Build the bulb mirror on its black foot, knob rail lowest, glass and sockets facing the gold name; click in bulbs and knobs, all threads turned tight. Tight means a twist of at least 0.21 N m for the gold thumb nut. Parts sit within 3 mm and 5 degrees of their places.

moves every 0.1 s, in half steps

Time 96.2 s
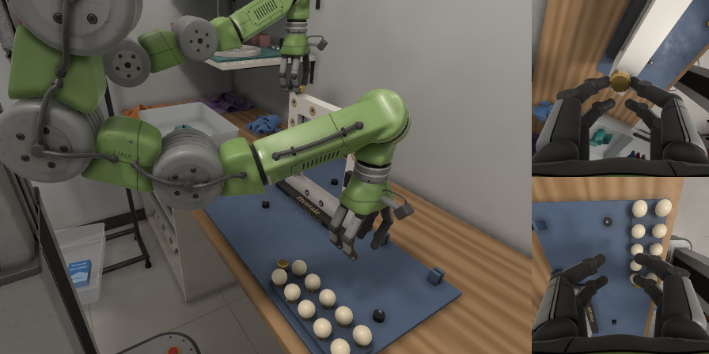C529 R545603376500600499415500448039t519472647i518528647m482527647r482472647e473553356 L523559498502600498452500412022t519518647i518480647m482485645r482515646e457522465

R431542585 Lt500493498i502509498m500504499r500496499
R427550576 Li502510497m500506498r500495498
R422556569 Lt499495498i502508498m500502499r500498499
R420560561 Li502506498m500499500r500501500
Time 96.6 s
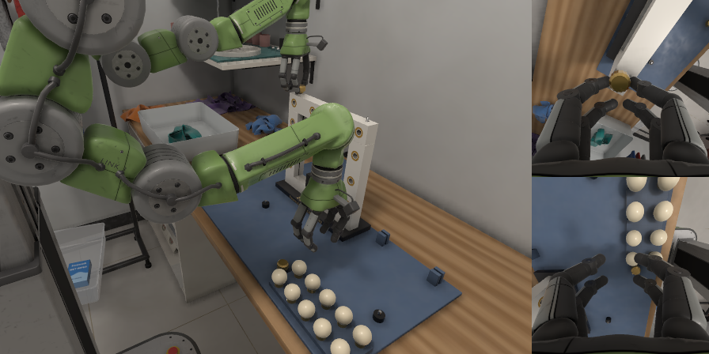C529 R530614392500600499415500448039t519472647i518528647m482527647r482472647e463559356 L523559498502600498452500412022t518518647i518480647m482489644r482512644e457522465

R419562555 Lt500496499i502505499m500497501r500503501
R420564549 Lt500497499i502504499m500496501r500504501
R427562539 Li502504499
R450556524 Lt500497499i501504499
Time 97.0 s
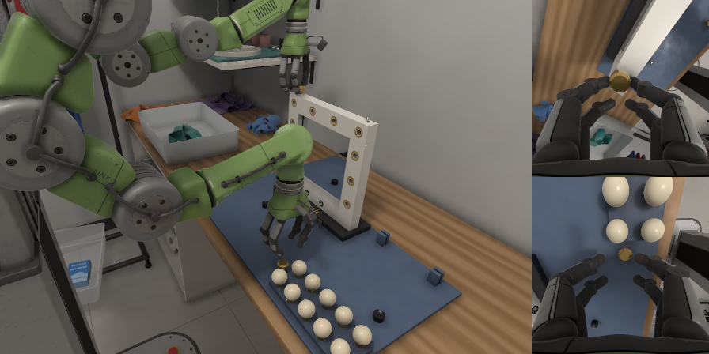C529 R514628402500600499415500448039t519472647i518528647m482527647r482472646e455565353 L523559498502600498452500412022t518518647i518480647m482485645r482515645e457522465

R474544513 Lt500495499i501507499m500502500r500498500
R491524504 Lt500492498i501512497m500507498r500493498
Lt500491497i501513496m500508497r500492497
Lt500493498i501510497m500503499r500497499
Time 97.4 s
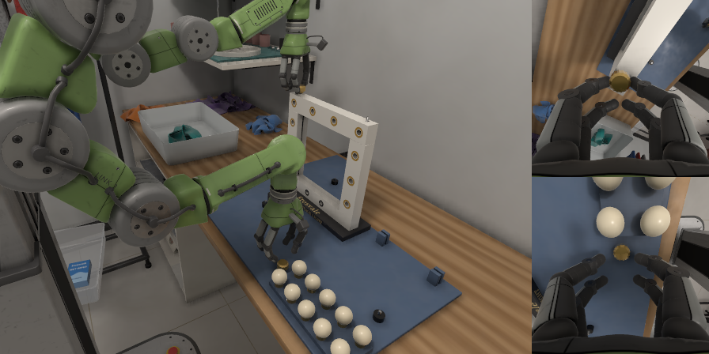C529 R512632403500600500415500448039t519472647i518528647m482527647r482472646e453567352 L523559498502600498452500412021t519518647i518480647m482491643r482509643e457522465

Lt500495498i502507498m500498501r500502501
Lt500496499i502506498m500495502r500505502
Li502505499m500495502r500505502
R497500501 Lt500497499i502504499m500496501r500504501
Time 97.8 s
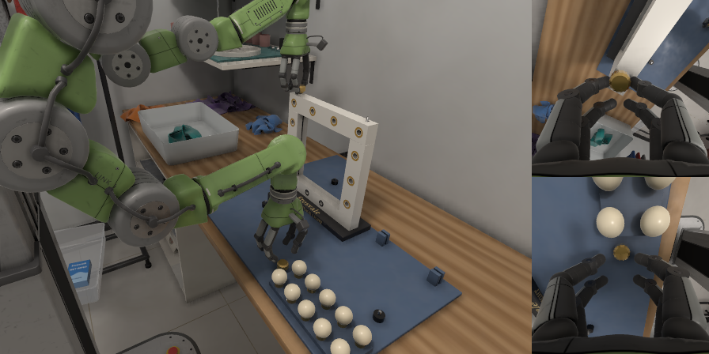C529 R512632403500600500415500448039t519472647i518528647m482527647r482472646e453567352 L523559498502600498452500412022t519518647i518480647m482487645r482514645e457522465

Li502504499m500497501r500503501
R498502499 Li501503499
R496520500501502498500 Lt500498499i501503499m500498500r500502500
R493538501 Li501503499m500498500
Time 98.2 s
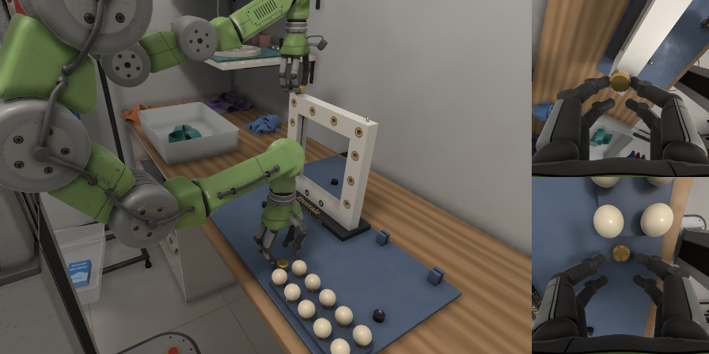C529 R511636403501600500414500448039t519472647i518528647m482527647r482472646e453568352 L523559498502600498452500412023t519519647i518480647m482484646r482516646e457522465

R494540499 Li501503499
R497530501 L498500499t499495499i501507498m500503499r500497499
R498516499 Lt499491497i501512496m500509497r500491497
R498506499 Lt500486495i501519493m500515494r500485494
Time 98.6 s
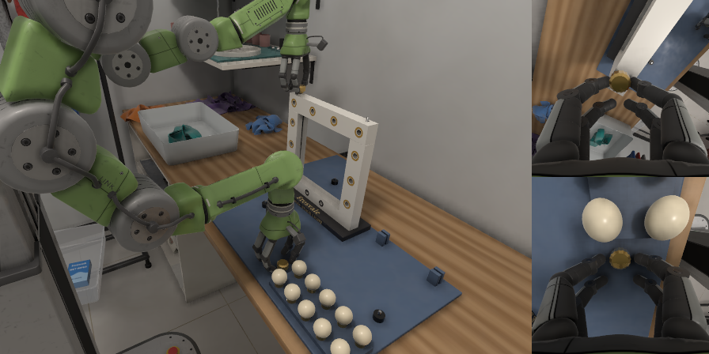C529 R511641403501600500414501448039t519472647i518528647m482527647r482472646e453570352 L523559498502600498452500412021t518518646i518480646m482489644r482511644e457522465

R498500499 Lt500488496i501518494m500511496r500489496
Rt500503500i500496500m500496500r500503500 Lt500491497i501513496m500502500r500498500
Rt500505500i500494500m500494500r500508500 Lt500493498i501510497m500497502r500503502
Rt500505500m500494500r500505500 Lt500495498i501508498m500495502r500505502
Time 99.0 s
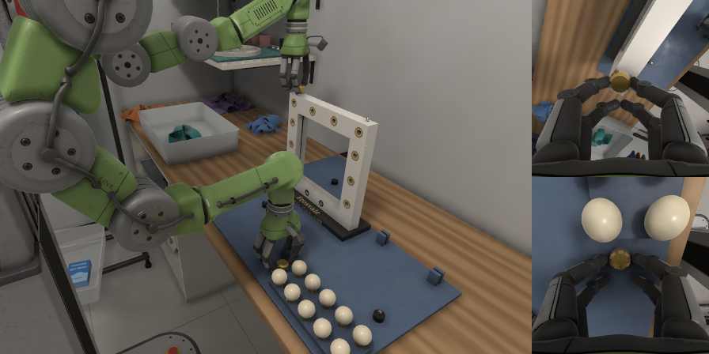C529 R511641403501600500414501448032t519476647i518524647m482523647r482477647e453570352 L523559498502600498452500412021t518518647i518480647m482492644r482508643e457522465

Rt500505500i500494500m500494500r500505500 Lt500496499i501506499m500494502r500506502
Rt500505500i500495500r500505500 Lt500496499i501505499m500495502r500506502
Rt500505499i500493498m500492498r500507499 Lt500497499i501504499m500496501
Rt500517493i500475489m500475489r500524490 Li501504499m500497501r500503501
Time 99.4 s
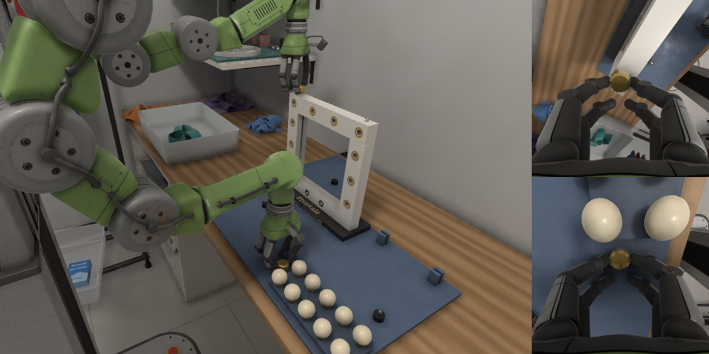C529 R511641403501600500414501448022t519480646i518519647m482515646r482484646e453570352 L523559498502600498452500412022t518518647i518480647m482486645r482514645e457522465

Rt500527486i500461477m500462478r500537479 Lt500497499i501503499
Rt500525487i500464480m500472483r500528483 Li501503499m500498500r500502500
Rt500519491i500472486m500486492r500515492 Lt500498499i501503499m500498500
Rt500515494i500476490m500491496r500510496 Li501503499
Rt500513495i500479491m500493497r500507497 Lt500496499i501506499m500502500r500499500
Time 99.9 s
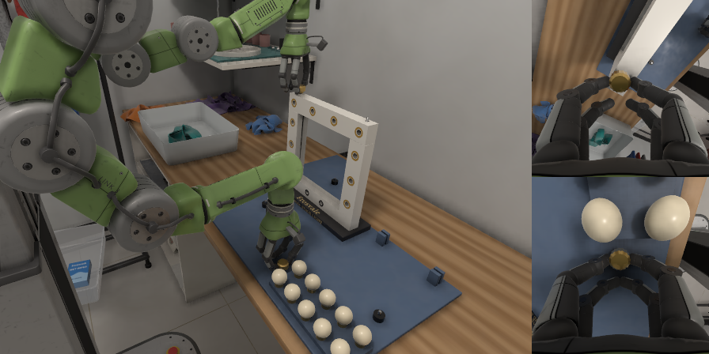C529 R511641403501600500414501448020t519482645i518518646m482505642r482494642e453570352 L523559498502600498452500412023t518519647i518480647m482484646r482516646e457522465

Rt500513495i500480492m500494497r500506497 Lt500492498i501511497m500507498r500493498
Rt500511496i500482493m500495498r500505498 Lt500488496i501516494m500513495r500487495
Rt500510497i500484494m500497499r500503499 Li501516495
R498494499t500509497i500486495m500499499r500502499 Lt500492498i501511497m500501500r500499500
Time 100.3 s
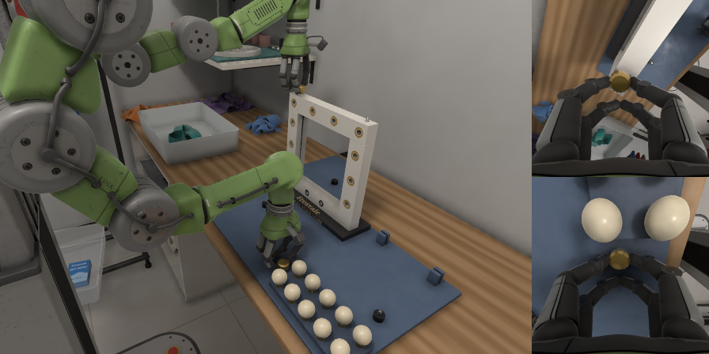C529 R511641403501600500414501448021t519481646i518518646m482505642r482493642e453570352 L523559498502600498452500412021t518518647i518481647m482493642r482507642e457522465

R498472499t500509497i500488496m500500499r500501500 Lt500494498i501508498m500495502r500505502
R499448502498498499500t500507498i500490497m500502501r500499501 Lt500495498i501506498m500494502r500506502
R509424508498488499500i500491497r500498501 Lt500496499i501505499m500494502r500506502
R521408516499476502500 Lt500497499i501505499r500505502
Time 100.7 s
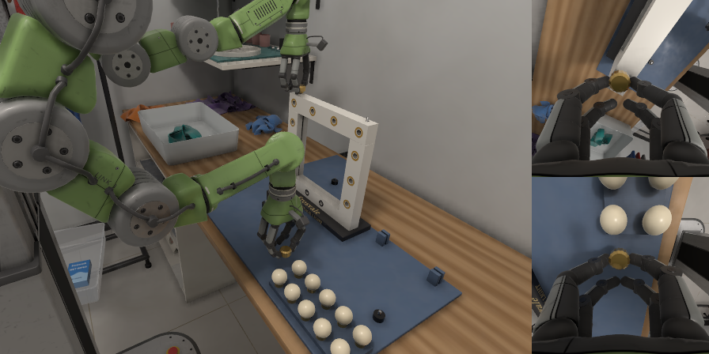C529 R513629404501600500418501443021t519480646i518518646m482508643r482491643e453567352 L523559498502600498452500412022t518518647i518480647m482487645r482513645e457522465

R532398525499464502500t500506498i500492498m500502501r500497501 Li501504499m500497501
R541392530500456500500t500504498i500494498m500503501r500496501 Li501504499m500497501r500502501
R546388533500450500500i500495498m500504501r500496501 Lt500498499i501504499r500502500
R548388534499448502500r500497501 Li501503499
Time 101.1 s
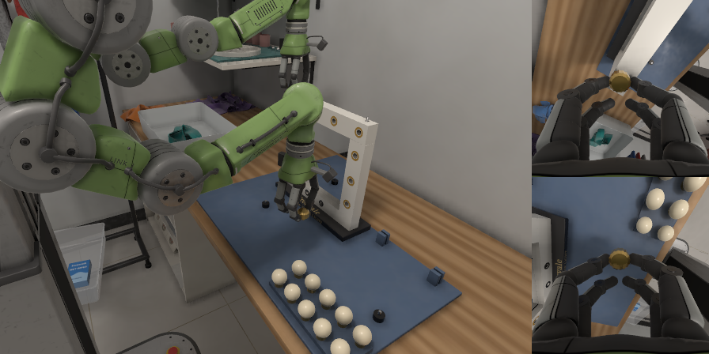C529 R522605411501600500441501419022t519480646i518519646m482511644r482488644e462558360 L523559498502600498452500412023t518519647i518480647m482484646r482516646e457522465

R549390535497446501500t500507498i500490497m500497499r500503499 Li501503499
R551390536498444499500t500513496i500481493m500488495r500512495 Lt500495499i501506499m500502500r500498500
R553390537500442500500t500520492i500471486m500479489r500522489 Lt500492498i501511497m500507498r500493498
R552392538500440500500i500473487m500484491r500516491e564428550 Lt500489496i501514495m500511496r500489496
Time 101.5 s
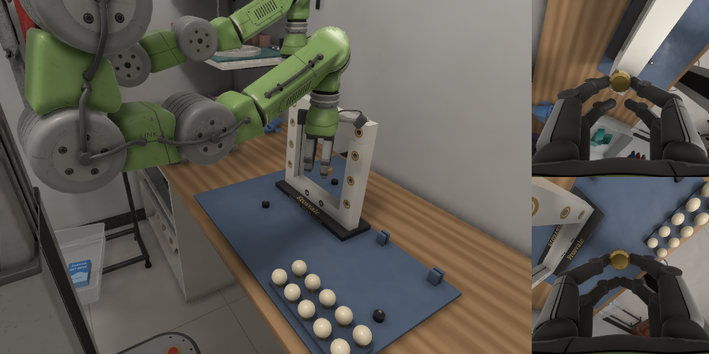C529 R533582419501600500479500402020t519482646i518518646m482505641r482494642e474542370 L523559498502600498452500412021t519518647i518480647m482488645r482512645e457522465

R554398539500438500500t499516494i500477491m500490496r500510496 Lt500492497i501511496m500506497r500494498
R557402541500438500500t499512496i500483494m500496499r500504499 Lt500494498i501509497m500499500r500501500
R558404540501436498500t500509497i500487496m500500501r500500501 Lt500495499i501507498m500495502r500505502
R556410539501436498500t500507498i500490497m500502501r500498501 Lt500496499i501505499m500494502r500506502
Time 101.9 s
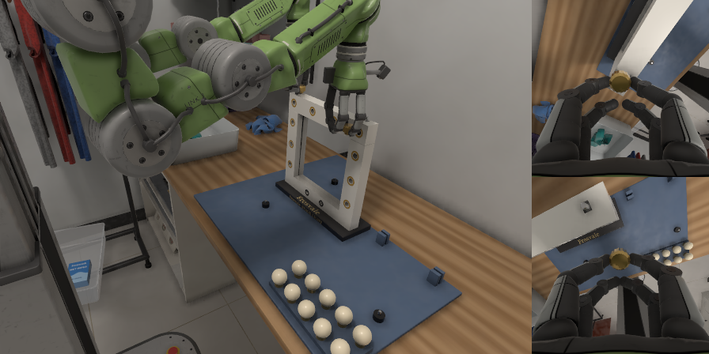C529 R546561428501600500526499404021t518481646i518518647m482506643r482492643e487524380 L523559498502600498452500412022t519518647i518480647m482489644r482511644e457522465

R556418539501438498500t500505499i500492498m500504502r500496502e560426545 Lt500496499i501504499m500495502r500505502e503502502
R553430537501442498500t500504499i500493499m500505502r500495502 Lt500497499i501503499
R543462529501458498500t500504499i500495499m500505502r500495502e547468535 Li501503499m500497501r500503501
R530494519501478498500t500503499m500504501r500496501 Li501503499e502498501
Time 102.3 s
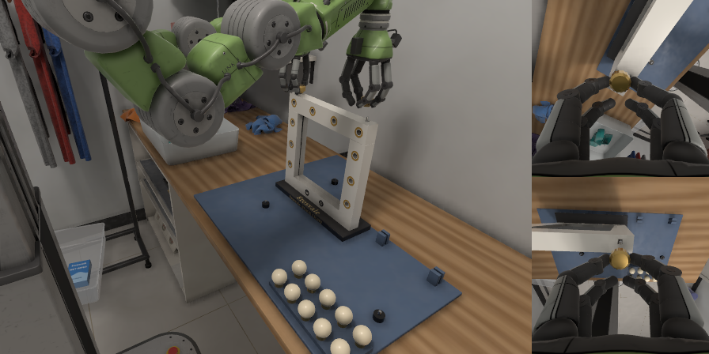C529 R557550435500600499559499419022t518481647i518519647m482511645r482487645e498510388 L523559498502600498452500412022t519519647i518480647m482485646r482516646e457522465

R516506509501492498500i500496498m500503501r500497500 Li501503499
Rr500497500 Lt500497499i501503499m500499500
Rt500503499m500502500 Li501502499r500501500
R497500498i500496499m500502500 Li501503499r500500499
